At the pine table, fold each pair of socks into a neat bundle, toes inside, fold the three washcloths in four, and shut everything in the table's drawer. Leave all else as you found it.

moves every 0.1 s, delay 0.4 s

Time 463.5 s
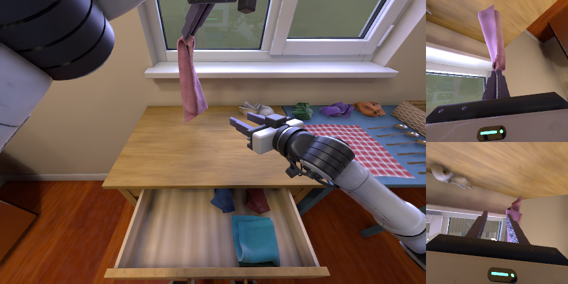C545 R521571348460531586409500458054e607585260 L480520376449565556426500433005e464501289 E500545

hold
hold
hold
hold
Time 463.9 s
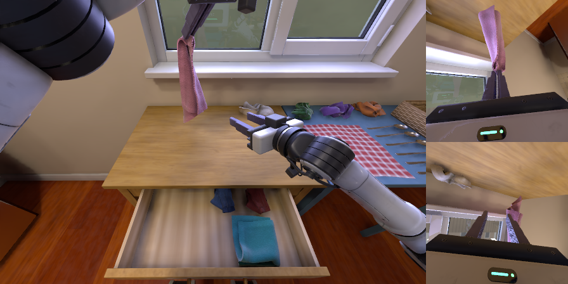C545 R521571348460531586409500458054e607585260 L480520376449565556426500433005e464501289 E500545

hold
hold
hold
hold
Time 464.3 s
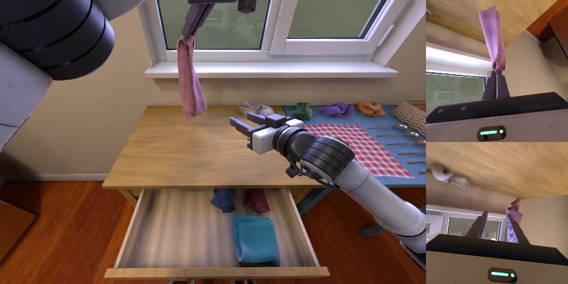C545 R521571348460531586409500458054e607585260 L480520376449565556426500433005e464501289 E500545

R499500500
R496501500499500501500
R491502501497500503500e495499508
R484503501495499504500e493497513
